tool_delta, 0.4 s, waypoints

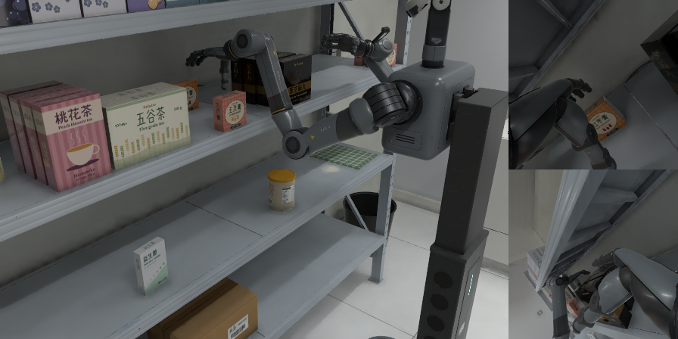R 305 313 1777, -55 6 -83, -80 -31 51, 96, tips 17 -13 122, 29 106 124, 6 107 125, -18 107 121. L -160 372 1597, -40 90 19, 70 44 -57, 96, tips 17 24 116, 30 -118 116, 6 -119 117, -19 -119 113. Camera 976, -1 41 91, 100 2 0

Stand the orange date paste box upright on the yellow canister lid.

R500500499 L475443526511502504500t500502499i500499500m500499500r500499500
